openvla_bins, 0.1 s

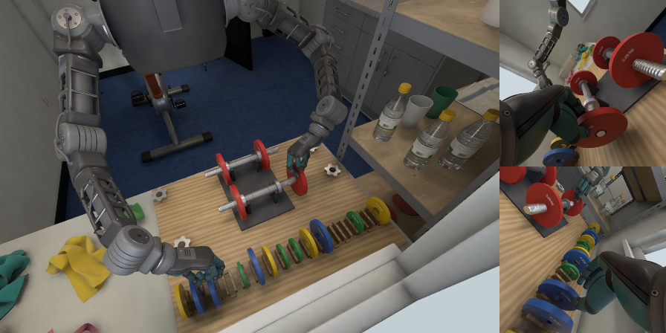R -110 284 611, 20 83 52, 92 -35 20, 24, tips 15 27 124, 23 67 126, 6 66 125, -10 40 66. L 166 14 824, 6 87 49, 91 -24 32, 9, tips 15 -34 124, 24 -58 125, 7 -59 126, -11 -43 56. Base. Camera 788, -7 -63 -77

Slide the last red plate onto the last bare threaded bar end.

128 128 128 128 128 128 64 128 128 128 128 128 128 128 128 128 128 128 128 121 131 126 128 127 129 0 128 129 128 128 128 128 128 128 128 128 128 128 128 128 128
